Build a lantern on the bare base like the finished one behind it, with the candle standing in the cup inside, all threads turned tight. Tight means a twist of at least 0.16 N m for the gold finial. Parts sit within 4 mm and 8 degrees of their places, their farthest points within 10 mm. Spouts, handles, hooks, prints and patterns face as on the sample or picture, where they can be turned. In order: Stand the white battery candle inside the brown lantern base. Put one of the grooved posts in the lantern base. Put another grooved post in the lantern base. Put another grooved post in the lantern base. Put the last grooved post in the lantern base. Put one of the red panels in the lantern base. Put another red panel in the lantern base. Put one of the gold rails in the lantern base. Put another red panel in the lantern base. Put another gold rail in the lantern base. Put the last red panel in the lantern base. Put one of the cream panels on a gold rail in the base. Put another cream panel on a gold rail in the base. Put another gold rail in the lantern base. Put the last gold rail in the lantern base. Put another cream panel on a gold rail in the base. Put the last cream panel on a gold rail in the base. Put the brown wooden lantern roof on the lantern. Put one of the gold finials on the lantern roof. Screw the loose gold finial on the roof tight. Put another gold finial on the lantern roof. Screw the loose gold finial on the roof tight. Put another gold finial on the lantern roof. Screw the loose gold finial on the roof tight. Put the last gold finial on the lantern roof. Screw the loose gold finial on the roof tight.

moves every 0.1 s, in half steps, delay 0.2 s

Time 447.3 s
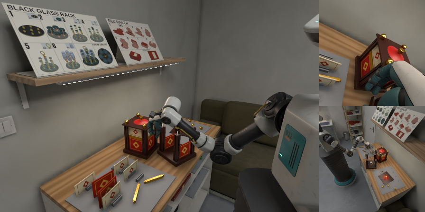C519 R495619465496600503438495578025t514527625i524567626m506567625r490540566l478539560e575619427

R499610457498514499500
R497610459498514499500
R498612461499514496500
R498610463499514496500
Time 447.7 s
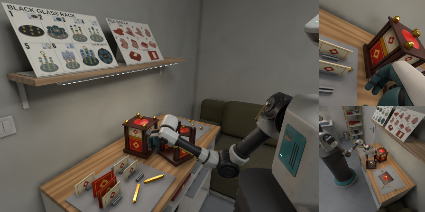C519 R494640457498600502445497584025t514527625i524567626m506567625r490540566l478539560e579626414

R499600467498512499500
R499586473498510501500
R499560482500508500500
R501536489
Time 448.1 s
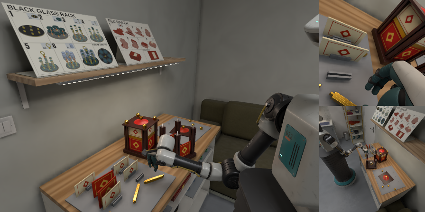C519 R494663450500600500453500588025t514527625i524567626m506567625r490540566l478539560e581629404

R503516495500502500500
R501504498
hold
hold
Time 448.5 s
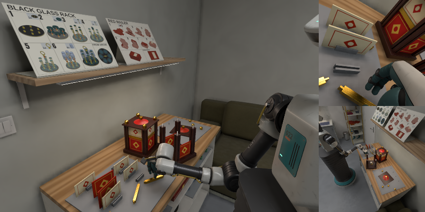C519 R494667450500600500455500589025t514527625i524567626m506567625r490540566l478539560e581629403

hold
R502502499t501505499i500497499m500499499
R500510500t501509498i500495499m500496499r500501498l501500498
R500524500t501504500i500498500m500499500r500501500l501500500
R500530500500498500500t500505499i500498500m500498500r500500499l500500499
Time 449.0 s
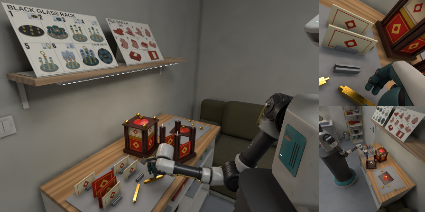C519 R494668450500600500455500589018t515531624i524564625m506565625r490540565l479539559e581629403

R501528498t500496501i500501501m500500501r500500501l500500501
R501520498t500502500i500496500m500496500
R501510498t500497501i500495500m500496500
Ri500494500m500495500
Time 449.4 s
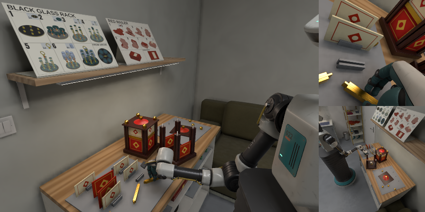C519 R494674450500600500454500589016t515532624i524563626m506563625r490540566l479539559e582629403

Rm500496500
Ri500501500m500495500
Rm500495500
Rt500503500i500498500m501500500
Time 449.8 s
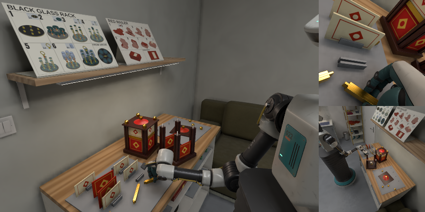C519 R494674450500600500454500589013t515530625i524558626m506558625r490540566l479539560e582629403

Rt500510498i499494499m500498499r500500499l500500499
R501492498t501516495i499491497m500496497r500500497l500500497
R501482498t501518494i498491497m499492496l501500497
R500462500t502517494i498491497r500500497
